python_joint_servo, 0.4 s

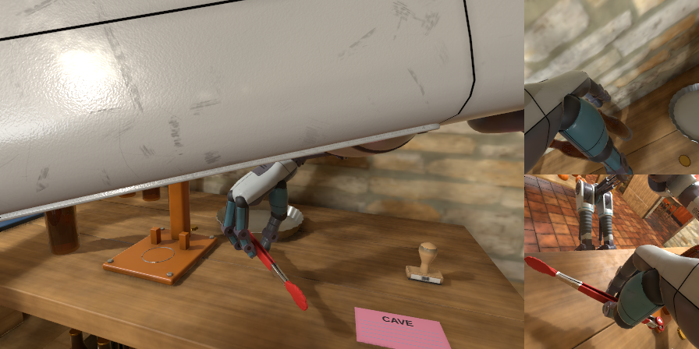R joints -18 113 46 104 137 -87 -108, 584 -384 72, 0 0 -100, -68 74 0, 7, tips 23 44 152, 29 71 154, 6 72 153. L joints 120 11 -48 93 44 -115 54, 800 -65 317, 0 0 -100, -100 0 0, 119, tips 21 14 152, 30 -130 154, 6 -130 154. Torso joints 274. Camera 97 -547 332, 93 30 -24, 31 -95 2
right.servo_j([-0.308, 1.971, 0.810, 1.807, 2.388, -1.521, -1.879])
right.gripper.move(0.007)
right.move_thumb(0.023, 0.044, 0.152)
right.move_index(0.029, 0.071, 0.154)
right.move_middle(0.006, 0.072, 0.153)
left.servo_j([2.095, 0.188, -0.832, 1.617, 0.760, -2.010, 0.947])
left.gripper.move(0.119)
left.move_thumb(0.021, 0.014, 0.152)
left.move_index(0.030, -0.130, 0.154)
left.move_middle(0.006, -0.130, 0.154)
torso.move(0.274)

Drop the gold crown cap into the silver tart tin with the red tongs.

right.servo_j([-0.301, 1.991, 0.818, 1.784, 2.410, -1.526, -1.863])
right.gripper.move(0.000)
right.move_thumb(0.023, 0.072, 0.140)
right.move_index(0.029, 0.052, 0.146)
right.move_middle(0.007, 0.062, 0.149)
left.servo_j([2.095, 0.189, -0.832, 1.618, 0.760, -2.010, 0.946])
